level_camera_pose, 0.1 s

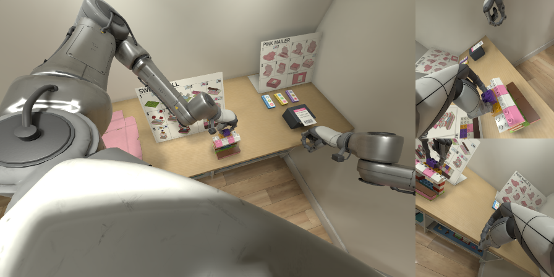R 423 557 268, 0 100 0, -25 0 97, 0, tips 19 46 122, 19 59 123, 7 47 73, -11 45 66. L 88 581 360, 1 100 0, -93 1 -36, 14, tips 15 -30 134, 18 -71 135, 7 -49 67, -11 -47 60. Base. Head 24 61. Camera 719, 0 88 48, 100 0 0
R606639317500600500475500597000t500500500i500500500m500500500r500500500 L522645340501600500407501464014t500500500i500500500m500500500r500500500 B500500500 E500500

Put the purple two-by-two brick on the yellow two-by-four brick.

Rt500503499i501499500r500500501 L522646340501600500407501464000t503473491i503527490
